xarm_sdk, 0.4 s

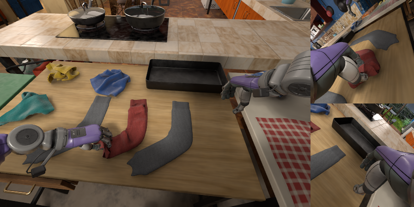R 479 -259 952, 0 0 -100, 98 19 0, 50, tips 15 15 124, 21 79 125, 4 80 125, -13 80 122. L 383 186 822, 13 -27 -96, -42 86 -29, 8, tips 15 -35 125, 21 -58 126, 4 -58 126, -13 -57 121. Base. Head 0 49. Camera 167 0 1305, 66 0 -75, 0 -100 0
right.set_servo_cartesian([479.2, -259.1, 952.2, -180.0, 0.0, 100.8])
right.set_gripper_position(441)
right.move_thumb(15.1, 14.6, 124.0)
right.move_index(20.8, 79.0, 125.3)
right.move_middle(3.9, 79.7, 125.0)
right.move_ring(-12.6, 80.3, 121.8)
left.set_servo_cartesian([383.3, 185.9, 821.9, -162.9, -0.1, -154.2])
left.set_gripper_position(73)
left.move_thumb(15.1, -35.0, 124.5)
left.move_index(21.1, -58.3, 125.6)
left.move_middle(3.7, -58.1, 125.6)
left.move_ring(-12.9, -57.2, 121.2)
base.move(0.0, 0.0, 0.0)
head.move(0.1, 48.7)

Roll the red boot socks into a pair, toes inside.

right.set_servo_cartesian([479.1, -259.1, 952.3, -180.0, 0.1, 100.7])
right.set_gripper_position(440)
right.move_thumb(15.3, 14.2, 123.9)
right.move_index(20.8, 79.2, 125.3)
right.move_middle(3.8, 79.6, 124.9)
right.move_ring(-12.7, 80.8, 121.7)
left.set_servo_cartesian([382.1, 189.5, 821.0, -156.2, -0.2, -154.2])
left.set_gripper_position(65)
left.move_thumb(14.8, -35.2, 124.7)
left.move_index(21.1, -57.9, 125.6)
left.move_middle(3.6, -58.3, 125.6)
left.move_ring(-12.9, -58.6, 121.1)
